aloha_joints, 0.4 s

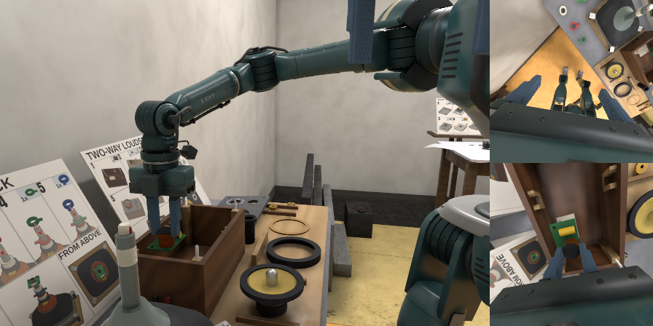R joints 81 44 -99 74 -92 73 -22, 541 -298 147, 0 1 -100, -79 61 0, 30. L joints 111 34 -84 104 -68 102 -107, 401 113 444, 0 0 -100, 0 -100 0, 110. Torso joints 488. Base. Camera 630 328 417, -36 -90 -23, -93 38 -1
[1.938, 0.598, -1.469, 1.817, -1.194, 1.787, -1.863, 1.00, 1.406, 0.764, -1.723, 1.286, -1.607, 1.279, -0.383, 0.27, 0.488, 0.000, 0.000, 0.000]

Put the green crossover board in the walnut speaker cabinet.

[1.938, 0.599, -1.469, 1.819, -1.194, 1.786, -1.863, 1.00, 1.310, 0.700, -1.767, 1.172, -1.621, 1.154, -0.410, 0.00, 0.488, 0.000, 0.000, 0.000]
